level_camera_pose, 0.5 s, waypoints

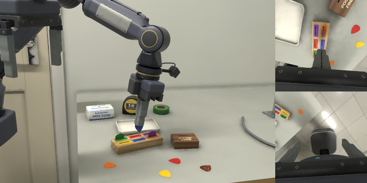R -195 112 527, 0 100 0, -39 0 -92, 110. L 12 298 697, -15 99 -7, 45 0 -89, 0. Camera 378, 1 29 96, 100 -2 0
R451528382500600500461500408110 L503575424485599493545500411000

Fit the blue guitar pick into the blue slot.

L502579423485599493545500411000
